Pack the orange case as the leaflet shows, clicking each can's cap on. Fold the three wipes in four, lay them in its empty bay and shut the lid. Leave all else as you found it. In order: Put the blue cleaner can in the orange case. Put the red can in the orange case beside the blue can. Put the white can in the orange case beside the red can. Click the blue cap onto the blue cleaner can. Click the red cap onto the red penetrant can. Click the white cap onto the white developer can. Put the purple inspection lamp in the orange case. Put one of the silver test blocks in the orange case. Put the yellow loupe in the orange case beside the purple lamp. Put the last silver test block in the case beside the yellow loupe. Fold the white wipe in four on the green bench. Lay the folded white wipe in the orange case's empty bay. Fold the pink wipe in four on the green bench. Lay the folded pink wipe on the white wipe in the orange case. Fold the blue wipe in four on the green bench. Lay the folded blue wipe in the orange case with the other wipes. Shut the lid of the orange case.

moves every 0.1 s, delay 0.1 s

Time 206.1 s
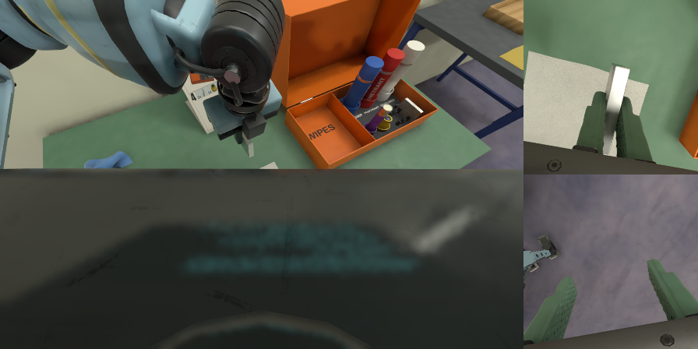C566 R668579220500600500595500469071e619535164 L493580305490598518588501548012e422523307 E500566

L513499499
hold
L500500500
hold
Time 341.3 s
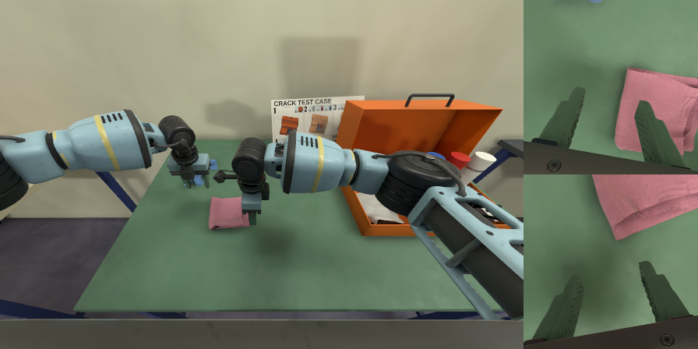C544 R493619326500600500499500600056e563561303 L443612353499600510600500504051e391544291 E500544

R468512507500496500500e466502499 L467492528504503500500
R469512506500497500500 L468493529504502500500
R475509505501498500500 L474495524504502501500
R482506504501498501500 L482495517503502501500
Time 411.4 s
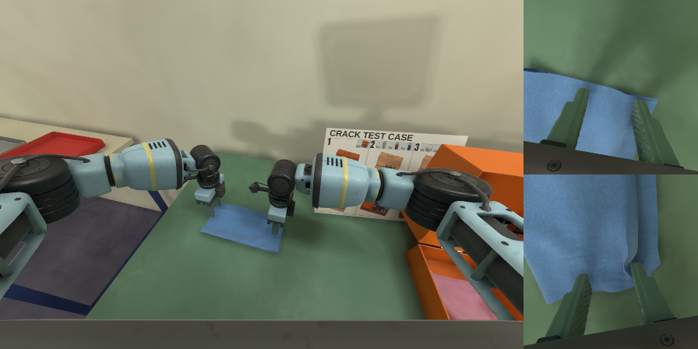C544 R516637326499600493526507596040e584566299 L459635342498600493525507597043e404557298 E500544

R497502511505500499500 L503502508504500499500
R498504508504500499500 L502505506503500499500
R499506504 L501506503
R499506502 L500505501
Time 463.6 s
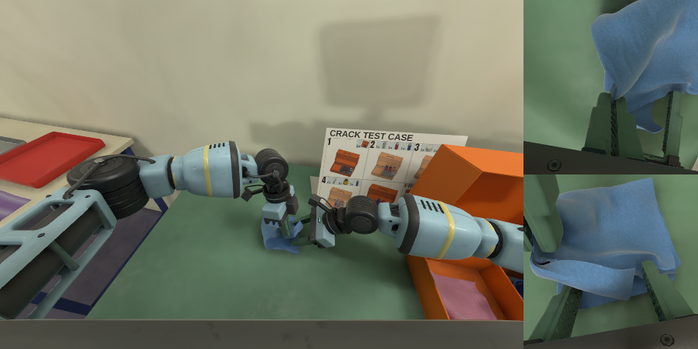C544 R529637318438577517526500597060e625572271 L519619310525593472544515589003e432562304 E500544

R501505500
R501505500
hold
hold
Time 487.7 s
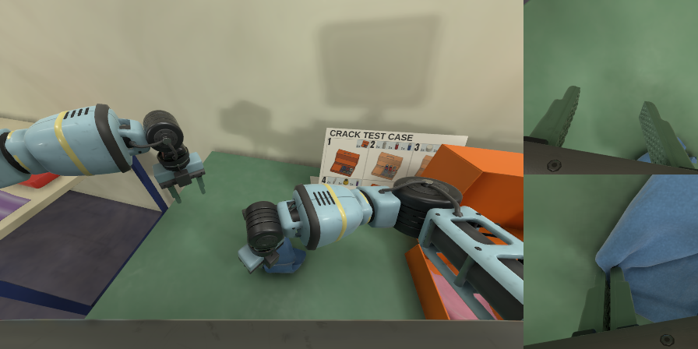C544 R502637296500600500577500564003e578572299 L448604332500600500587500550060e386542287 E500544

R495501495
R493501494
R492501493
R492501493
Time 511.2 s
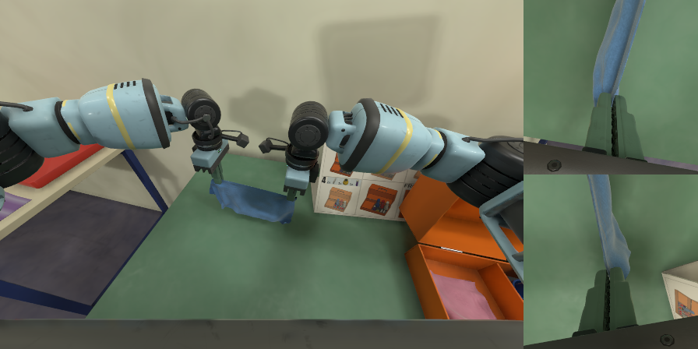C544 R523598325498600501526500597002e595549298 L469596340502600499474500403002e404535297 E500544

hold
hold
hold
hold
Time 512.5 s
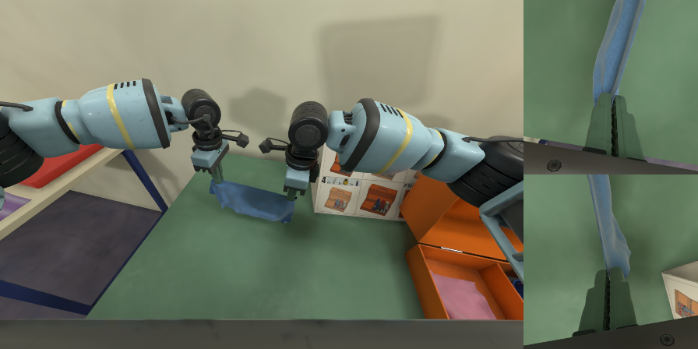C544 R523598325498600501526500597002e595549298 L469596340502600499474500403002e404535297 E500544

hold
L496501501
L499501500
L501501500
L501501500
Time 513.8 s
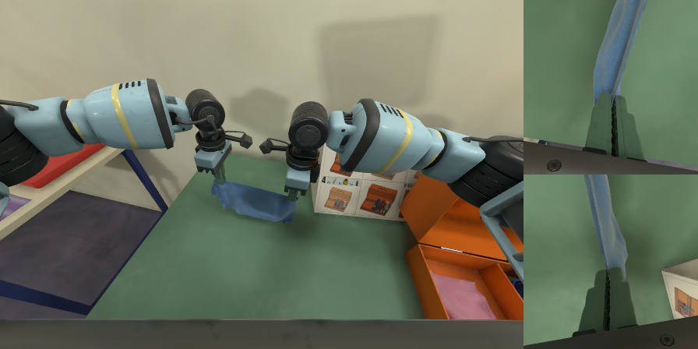C544 R524598325499600500526500597002e595549298 L471596339501600500474500403002e406535298 E500544

R505506509500500498500 L501506509
R506510514 L503509514
R506511517 L504511518501500502500
R506512519e497501502 L505512519
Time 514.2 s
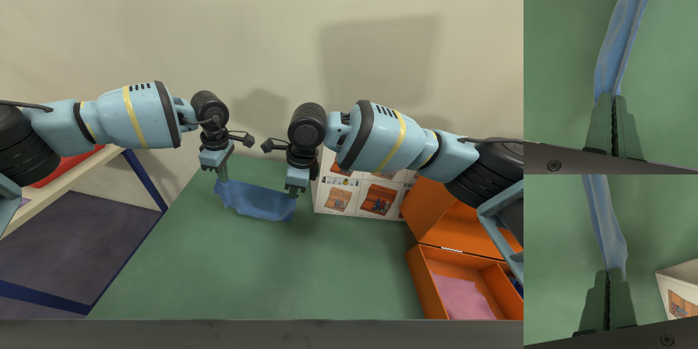C544 R525601330500600500526500597002e594551298 L473599344500600500474500403002e410537300 E500544

R506513518500500498500 L505513517e516504506
R505516511 L503517511
R503519504 L500518505
R501521497500500500500 L497521496
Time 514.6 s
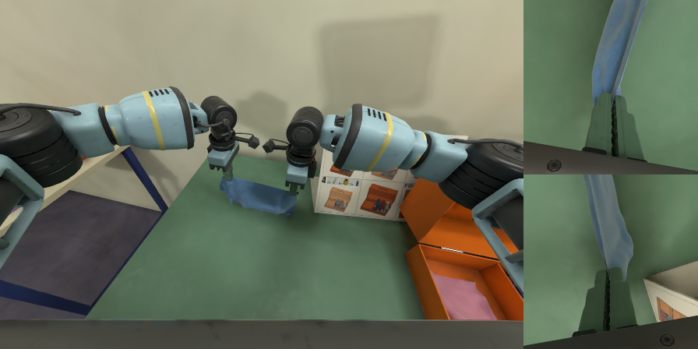C544 R527607335501600500526500597002e593552299 L475605349500600500474500403002e415539302 E500544

R499518491 L496518491
R497515485 L495514485
R497513481 L494512482
R497512480 L494512480
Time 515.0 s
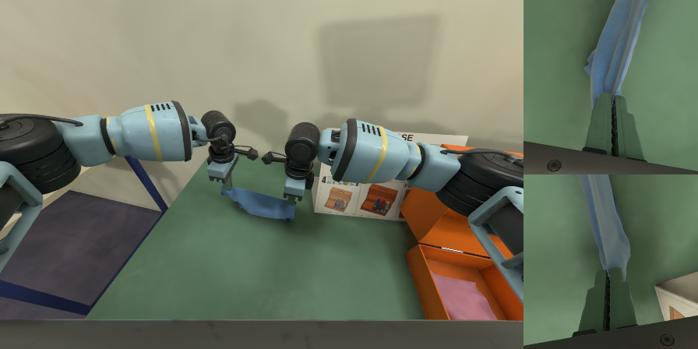C544 R526613331501600500526499597002e593555298 L474611345500600501475500403002e412541301 E500544

R497513480 L494513480
R497515481 L494514482
R497516482 L494516482
R497516482 L494516482
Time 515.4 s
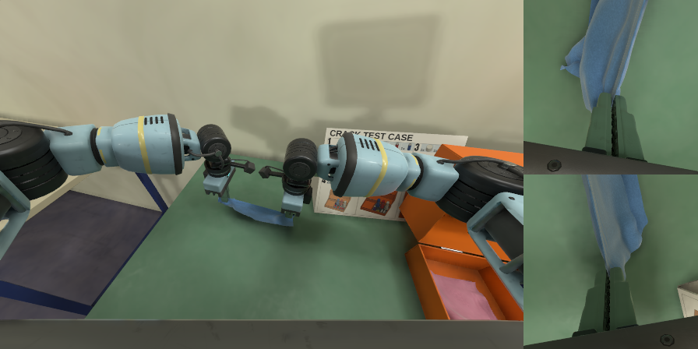C544 R524619322501600500526499597002e594559297 L471617336500600500475500403002e406544299 E500544

R497516482 L494516483
R497517482 L494516483
R497517482499500500500 L494516482
R497516482e500507499 L494516482
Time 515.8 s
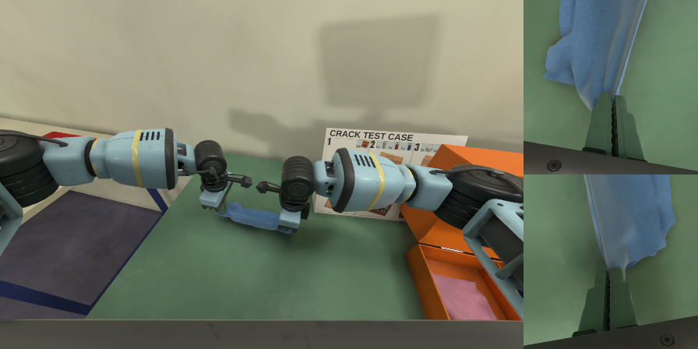C544 R522625316501600500526499597002e594562297 L470622329500600500475500403002e403546298 E500544

R497516482 L494516483
R497516482 L494516483
R497516481 L494515482e494503497
R497514480 L493514481
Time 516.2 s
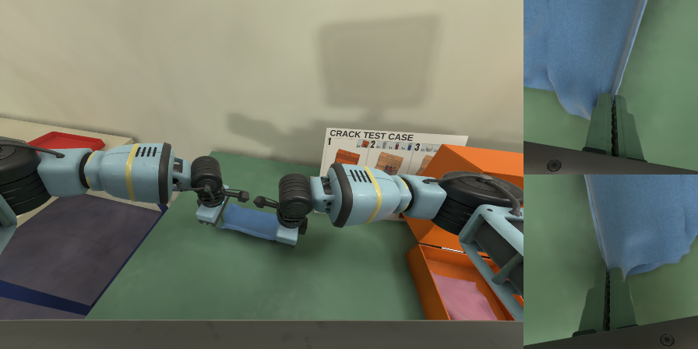C544 R520632307501600500526500596002e594567296 L467629321500600500475500403002e399549296 E500544

R496512479 L493511480
R496510479 L493510479
R497509478 L493509479
R498508482 L494507483
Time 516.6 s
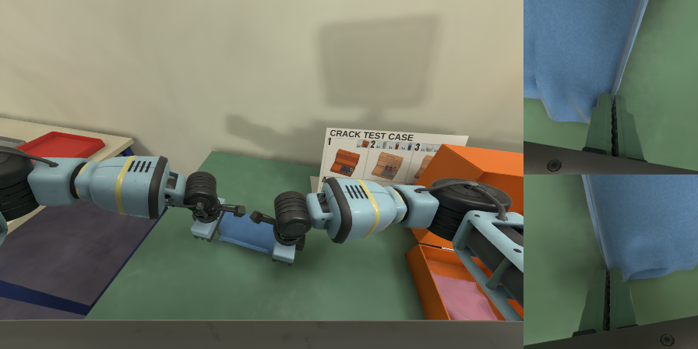C544 R518636299501600500526500596002e592571296 L465633313500600500475500403002e396551294 E500544

R498506486 L495505488
L497503493
R501502496
hold
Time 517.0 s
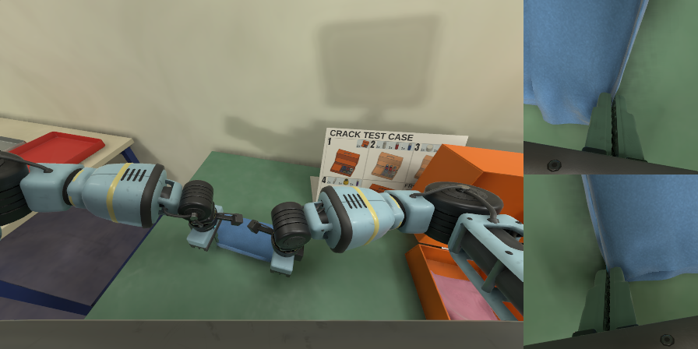C544 R517637296501600500526500597002e591572296 L464634310500600501475501403002e394551293 E500544

L498502499
R502501499500500500510 L498502499500500501510
R501501498500500500507 L498502497499500501508
R499501496500500500514 L499502495499501500518
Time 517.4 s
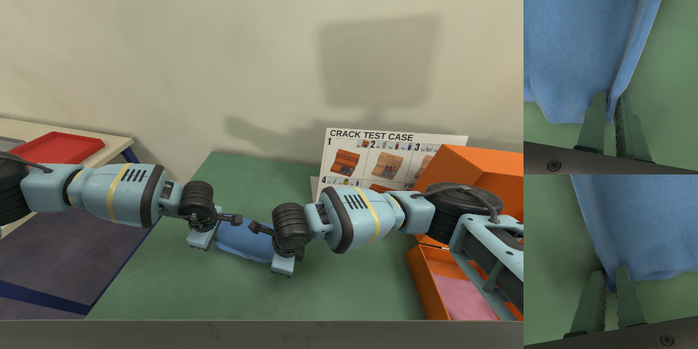C544 R517637295501600500526500596010e592572295 L464635309499600500475500403012e394551293 E500544

R498502494 L498502493
R498502493500499501522 L498502491500501500512
R498501492 L498501490
R498501491 L498500491500500500500
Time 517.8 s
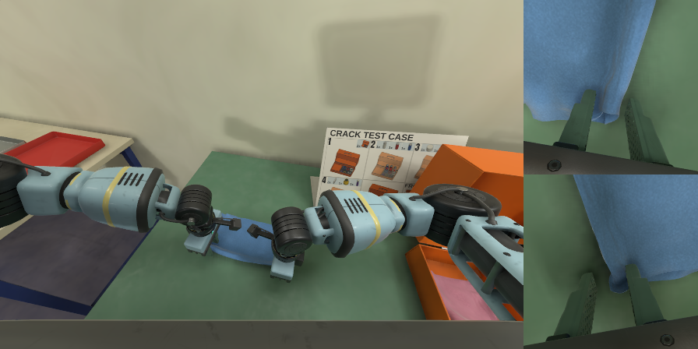C544 R516638292500600500526500597030e591573295 L463635306499600500474500404031e393552292 E500544

R498501491 L497500491
R498500491 L497500490e497497498
R498499493 L498500492
R499500495 L499499494
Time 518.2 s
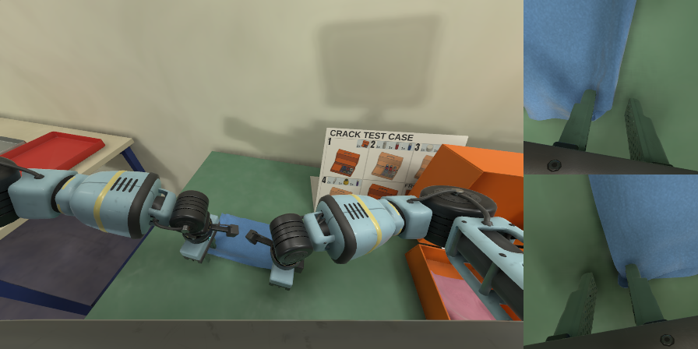C544 R515638289500600500525500597030e590574295 L462635302499600500474500403031e391551291 E500544

R500501497
hold
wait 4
R500499501
hold
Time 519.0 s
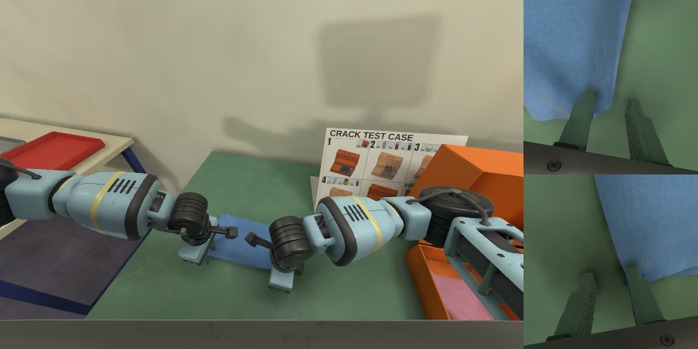C544 R515638288500600500525500597030e590574295 L462635301499600500474500403031e391551291 E500544

hold
hold
R500494500500500500504 L500493500500500500504
R501486499499500500509e501490503 L499486500500500500508
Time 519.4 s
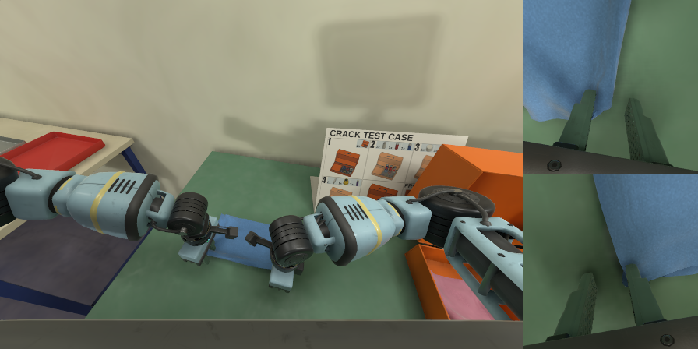C544 R515637288500600500525500597035e590574295 L462634301499600500474500403034e391551291 E500544

R503478499e503485504 L498478502500500499500
R505474501500500501506e507484502 L497474504500499499507
R510478505501500503500 L495477509499499497500
R516484509501500505507 L492483516498500495507
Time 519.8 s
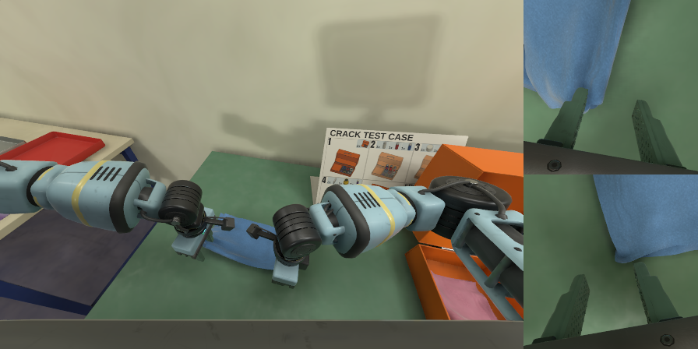C544 R517627289498600500526500597045e594568296 L460625303502600500474500403046e387546289 E500544

R521490513501500506500 L489491522498500493500
R524492516502500507507 L487494526498500492507
R525493517502500508500 L487495527498500492500
R525494516502500508507 L487495527498500493507
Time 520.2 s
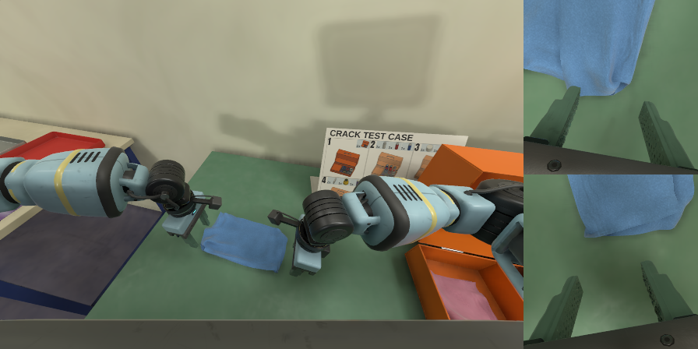C544 R527623295487599503526501597059e610565288 L455621314513599496474500403060e381546283 E500544

R525494516502500507500 L487495527498500492500
R524494516502500507504 L487496526498500492504
R520495513502500506500 L489496522499500494500
R514497509501500504500 L492497516499500496500
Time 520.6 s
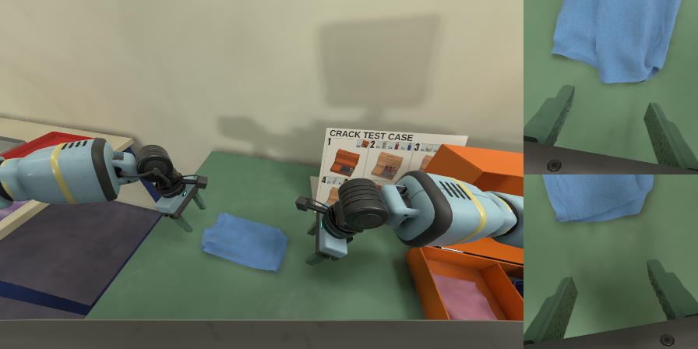C544 R537621301478597505526500597070e620563279 L450619324522597494474500403070e379547281 E500544

R507498505 L496499508
R502499502500500501500
hold
hold
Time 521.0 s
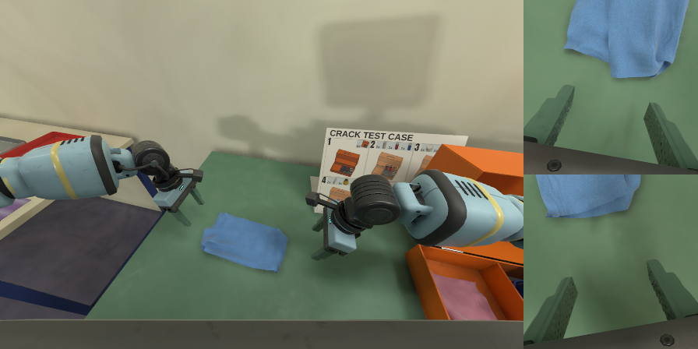C544 R539620303475597506525501597070e625562275 L449619327525597493474500403070e378548281 E500544

L502504499501499502495e502496502
L503508498501498504485
L505512497501498506500
L507516496501498508490
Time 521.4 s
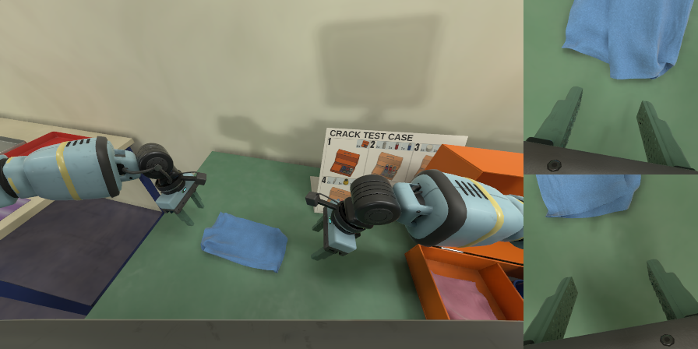C544 R539620303475597506526501597070e625562275 L450622326520598494476499403055e380547283 E500544

L508518496501497508500
L508518495501497509490
L507518495501497509500
L507518496501497508495
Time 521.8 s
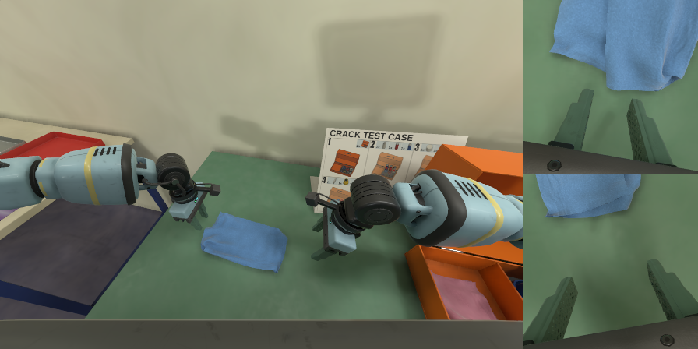C544 R539620303475597506526501597070e625562275 L453630324507600496480498402035e387549288 E500544

L505514497501498507500
L504510498500499505500
L502505499500499503500
hold
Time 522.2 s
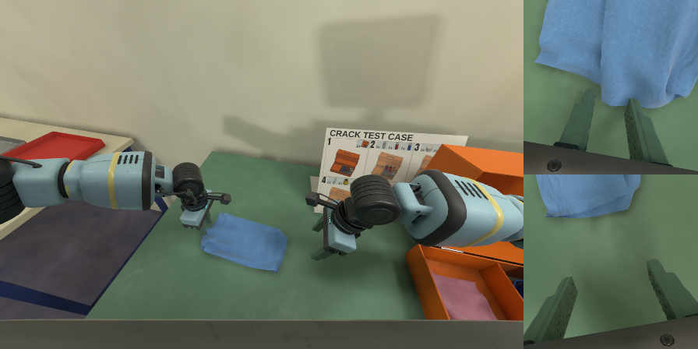C544 R539620303475597506526501597070e625562275 L455635323499600497483497401030e392551292 E500544

hold
L500504499
L499508499500500500497
L498509499
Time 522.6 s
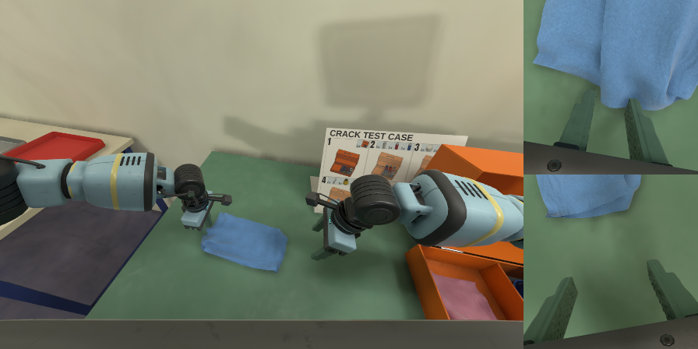C544 R539620303475597506526501597070e625562275 L455636323499600497483497401027e392552292 E500544

L498508500
L499505500
hold
hold
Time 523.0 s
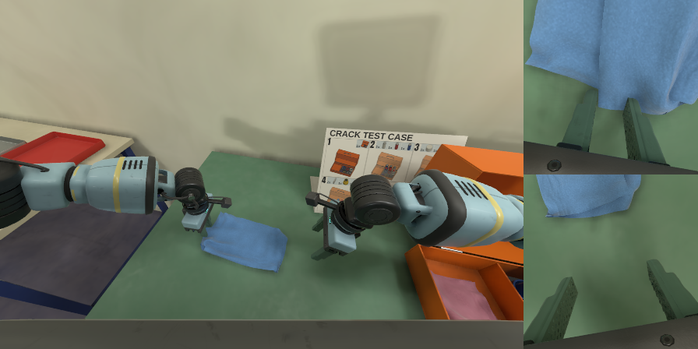C544 R539620303475597506526501597070e625562275 L455638323499600497483497401027e392552292 E500544

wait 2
L499503498499500500494
L499503497499500500490
L499502496500500500490
L499502495500500500491
L498502495e500497500
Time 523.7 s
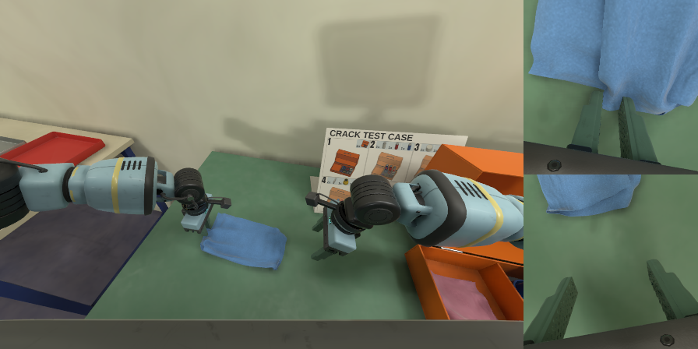C544 R539620303475597506526501597070e625562275 L455638322500600498483498401018e391552291 E500544

L498502495499500501492
L499502496
L499502496500501500495
hold
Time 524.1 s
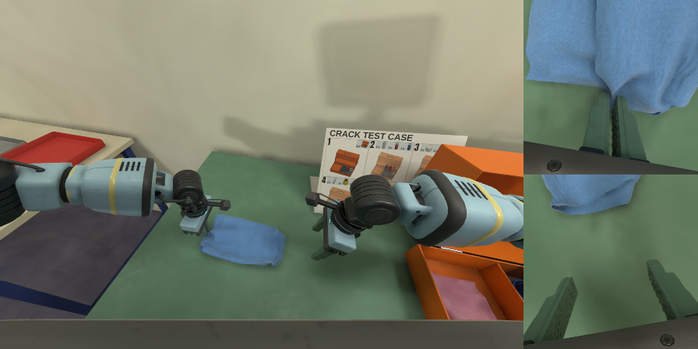C544 R539620303475597506526501597070e625562275 L454638320499600497484497401005e391551291 E500544

R500500500
hold
hold
L500497498
L501492496
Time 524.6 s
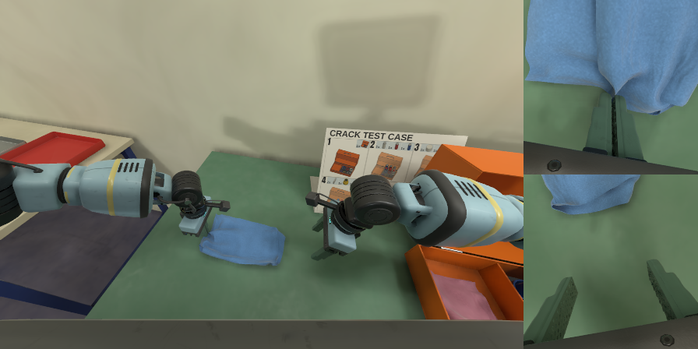C544 R539620303475597506526501597070e625562275 L454638320500600497483497402002e390551291 E500544

L502488497
L502487497
L502487497
L501489498
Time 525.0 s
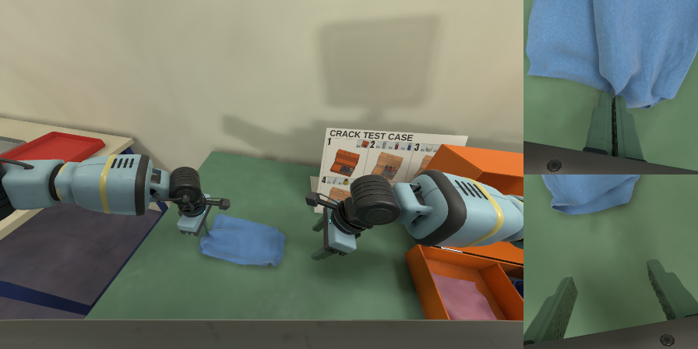C544 R539620303475597506526501597070e625562275 L455632318500600497483497402002e389549290 E500544

L501494498
hold
hold
hold
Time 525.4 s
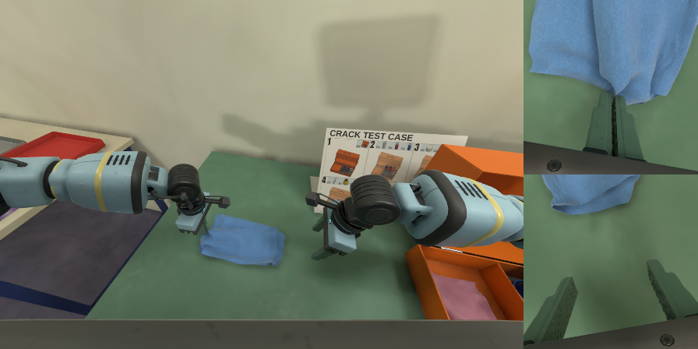C544 R539620303475597506526501597070e625562275 L455631318500600497483497402002e389548290 E500544

L501496499
L501492497500501500500
L502488496501502500500
L503485495501503500500
L504484494501504500500
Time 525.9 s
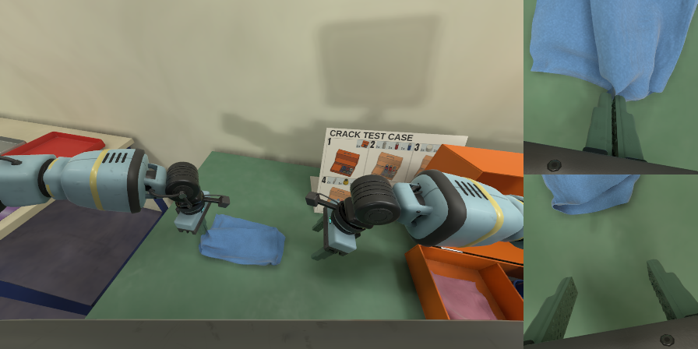C544 R539620303475597506526501597070e625562275 L456627316500600498480498402002e388546290 E500544

L503484493500504500500
L503484493500503500500
L504484494501502499500
L504483495e500489499
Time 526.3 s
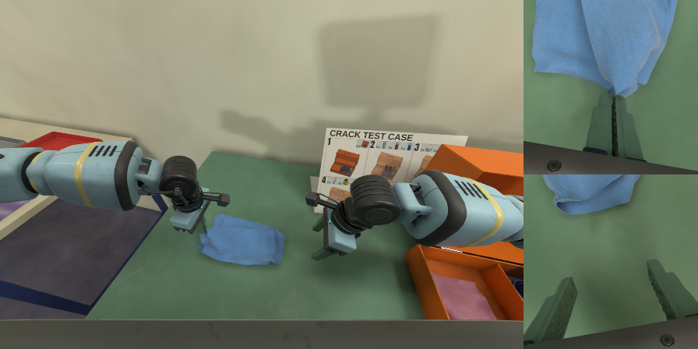C544 R539620303475597506526501597070e625562275 L457619313500600499476499403002e387542289 E500544

L504483494500501500500
L505483494
L505484495
L503487496
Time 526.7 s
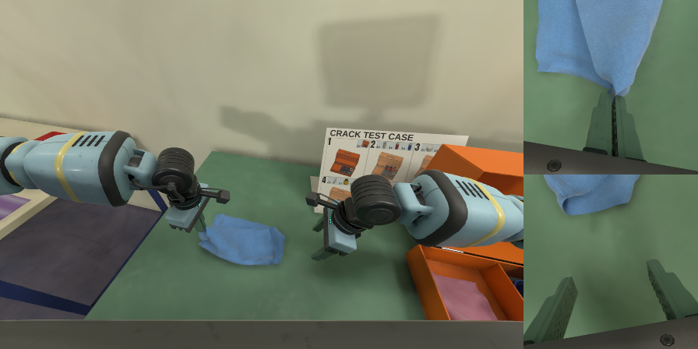C544 R539620302475597506526501597070e625562275 L459612311500600500474500403002e388538288 E500544

L502491497
L501495499
hold
hold
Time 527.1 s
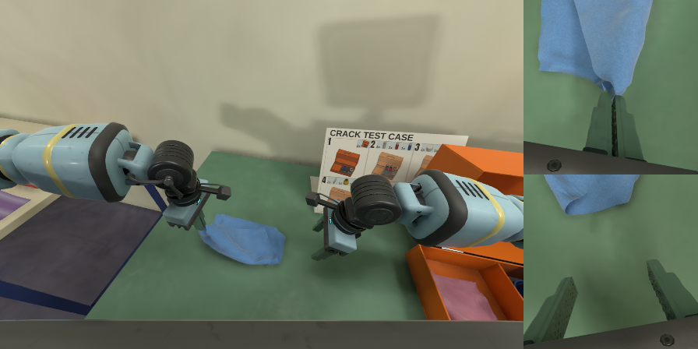C544 R539620303475597506526501597070e625562275 L460608310500600500474500403002e388536288 E500544

hold
hold
R495501503500502499496
R489501506500504497489e486498515
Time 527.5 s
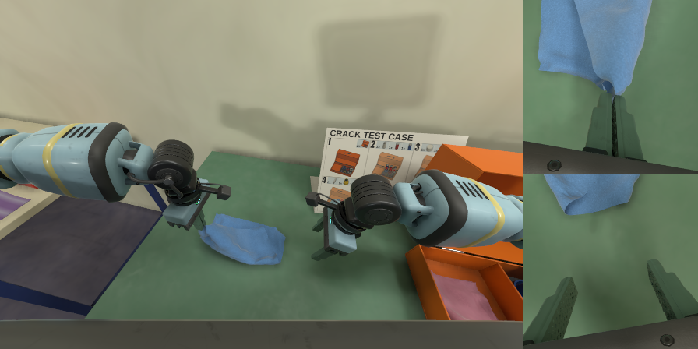C544 R539620303475597506527500596067e624562276 L460608310500600500474500403002e388536288 E500544

R481502509501505495500
R476502512501506494493
R475503513500507493500 L500501500
R475502513500507493493
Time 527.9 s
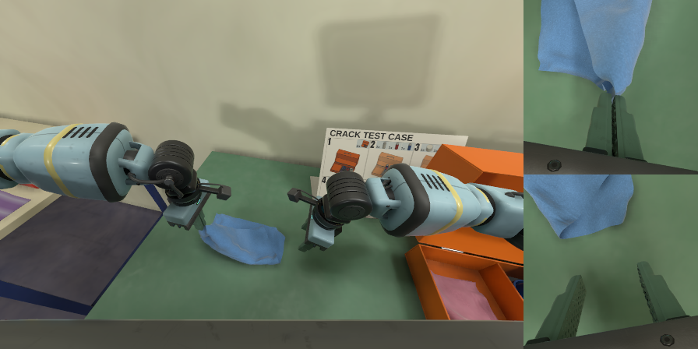C544 R531621307483598508534498594052e616563284 L460609310500600500474500403002e388537288 E500544

R475502513501507493500
R475503513501507493494
R476505512501507494500
R476507512500506494497
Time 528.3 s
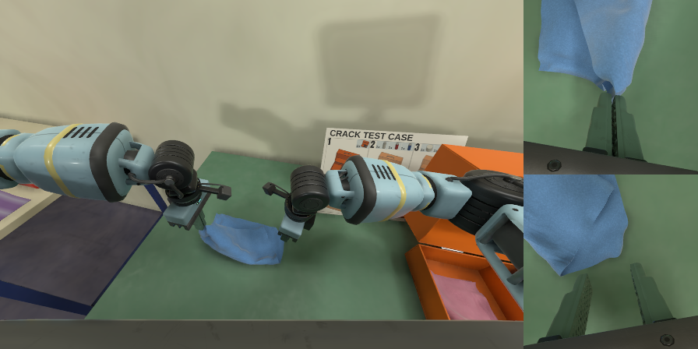C544 R519623314496599510544492590039e596564296 L460609310500600500474500403002e388537288 E500544

R477511511500506495500
R478514510500506497497
R479517510501505497500
R480517509501505497500
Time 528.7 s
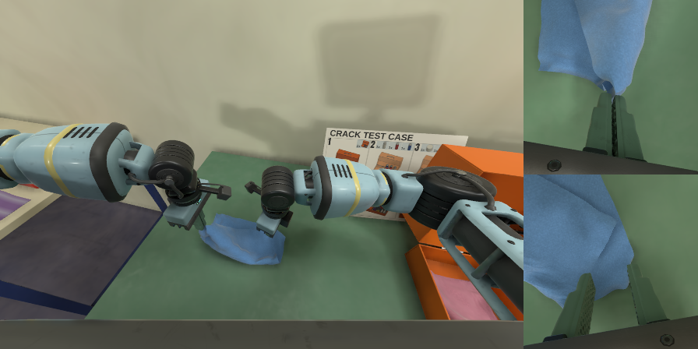C544 R509628319504599510551489585033e582567300 L460609310500600500474500403002e388537288 E500544

R484515507500504498500
R488510505500503499500e484502502
R494505503
hold
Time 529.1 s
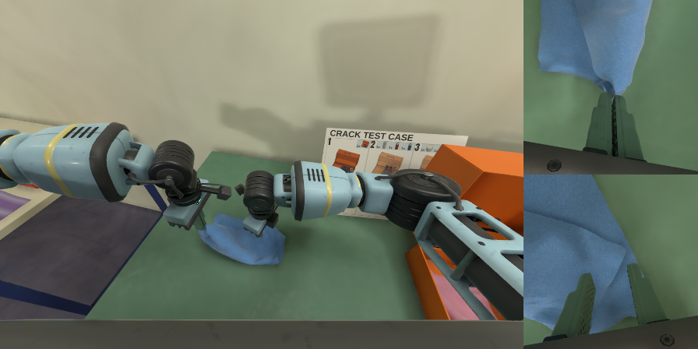C544 R504633321507599510554488583033e575568301 L460609310500600500474500403002e388537288 E500544

R500500500500500500500
hold
R500501501500500500497
R500505504
R499509508
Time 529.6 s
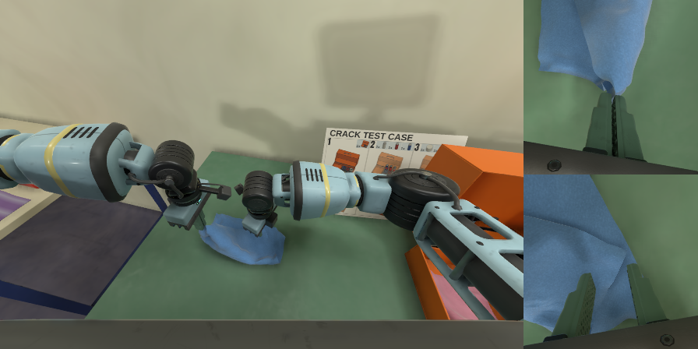C544 R504633321507599510554488583030e574568301 L460609310500600500474500403002e388537288 E500544

R498510510
R499510509
R500507505
hold
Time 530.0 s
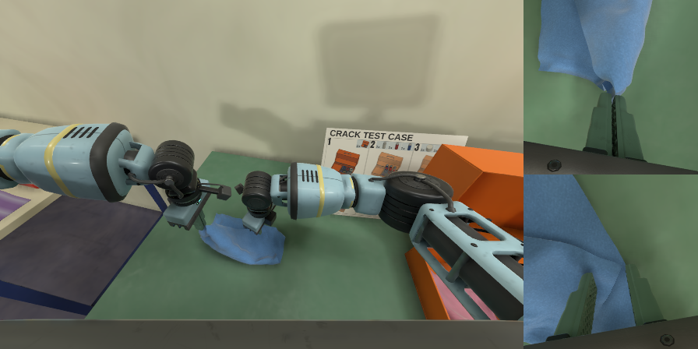C544 R504638325507599510555488583030e573570301 L460609310500600500474500403002e388537288 E500544

hold
R500502500
R500505501
hold
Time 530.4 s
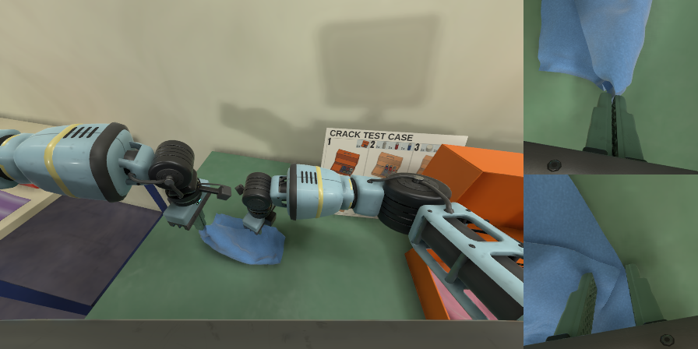C544 R504639326507599510554488583030e572571301 L460609310500600500474500403002e388537288 E500544

R500501500
hold
hold
R500501500497500502500
R500502500495500503500
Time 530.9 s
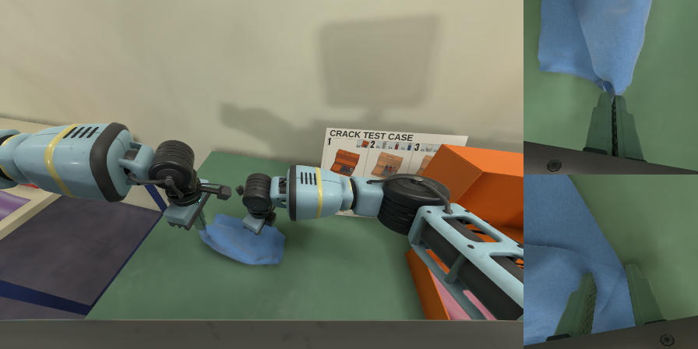C544 R504640326506599509554490583030e573571300 L460609310500600500474500403002e388537288 E500544

R500502501494500504500
R500502500494500504500
hold
R500501500499500501500
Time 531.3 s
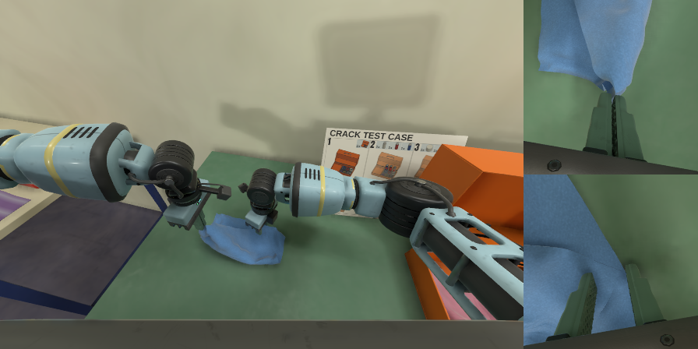C544 R504640326501600501555499583030e574573300 L460609310500600500474500403002e388537288 E500544

hold
hold
R499501499500500500494
R499501498500500500490
R498501497500500500490
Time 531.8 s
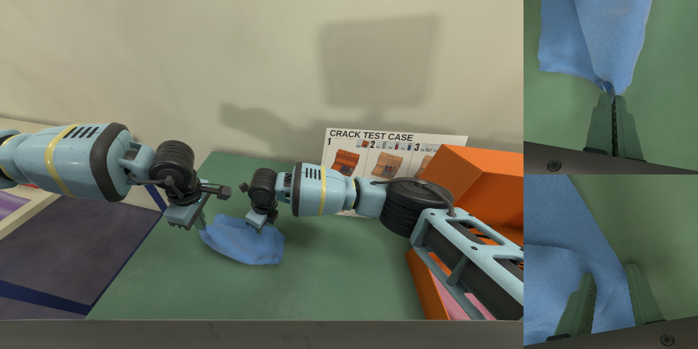C544 R504640325500600501555499584022e574573300 L460609310500600500474500403002e388537288 E500544

R499501497500500499492
R498501497
R498500498500500500496
R498501497
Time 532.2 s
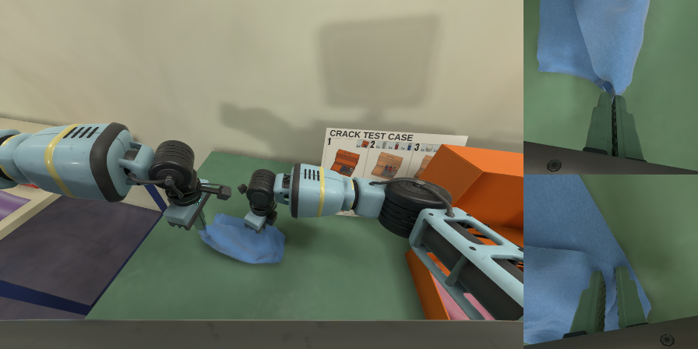C544 R503640324501600501555499584007e573573300 L460609310500600500474500403002e388537288 E500544

R499501497500500500495
R498500497
R498501498
R499501498
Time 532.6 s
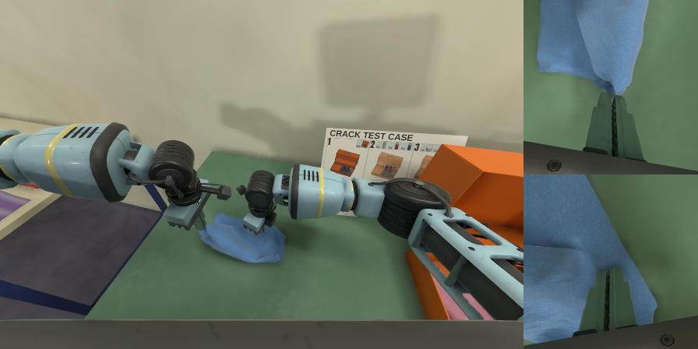C544 R502640323501600501555499584002e573573300 L460609310500600500474500403002e388537288 E500544

hold
hold
hold
R500495499
R500490498
